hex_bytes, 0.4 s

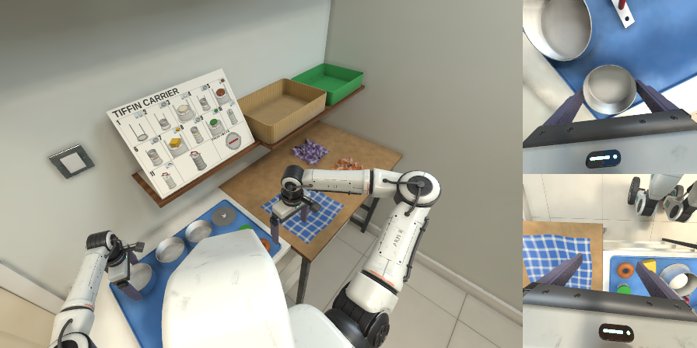R 66 743 491, 0 100 0, -78 0 -62, 128. L -500 862 371, 0 100 0, 38 0 -93, 118. Base. Camera 900, -3 69 73, 100 5 0

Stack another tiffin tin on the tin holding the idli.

8008008008008008000007FF7FF7CD8008008002B2800800800
